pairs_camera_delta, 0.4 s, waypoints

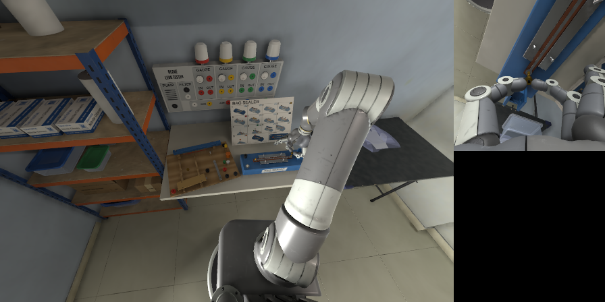R 389 9 915, 0 61 79, -59 -64 50, 7, tips 0 -17 158, 30 110 169, 0 14 160, -30 110 168. Base. Camera 1683, 0 -61 -79

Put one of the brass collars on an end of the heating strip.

position x=+0 y=+1 z=+2 grip=-2 thumb thumb_x=+0 thumb_y=+1 thumb_z=+0 index index_x=+0 index_y=+8 index_z=-5 middle middle_x=+0 middle_y=-1 middle_z=-1 ring ring_x=+0 ring_y=+7 ring_z=-4 | base forward=+0 left=+0 turn_left=+0.0
